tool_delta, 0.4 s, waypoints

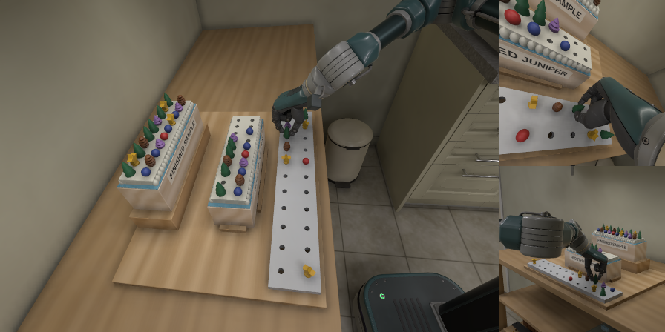R 60 461 525, -1 100 1, -89 -1 46, 5, tips 15 33 124, 16 62 125, 7 44 67, -10 41 60, -21 41 54. Camera 518, -7 75 66, 100 10 0

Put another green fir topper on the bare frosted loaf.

R512510442500500502495t500506498i501494498m500500501r500500500l500500500
